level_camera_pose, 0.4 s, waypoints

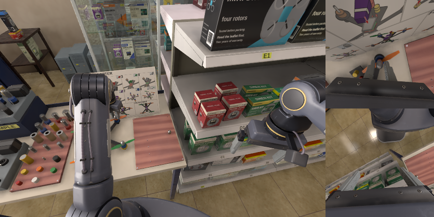R 275 397 199, 0 100 0, -97 0 23, 110. L -283 640 558, 0 100 0, 97 0 -23, 25. Base. Camera 701, 0 72 70, 100 0 0
R569599300500600500403500523110 L429660390500600500597500477025 B500500500

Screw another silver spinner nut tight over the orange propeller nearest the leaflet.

L429660390500600500594500467000
